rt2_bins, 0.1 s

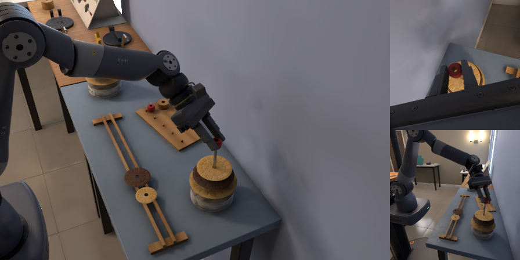R 619 -78 1087, 40 -59 -70, -83 -56 0, 26. Base. Camera 239 -704 1745, 35 68 -65, 90 -43 3

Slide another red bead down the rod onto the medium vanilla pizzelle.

0 128 128 123 128 128 128 209 128 128 128
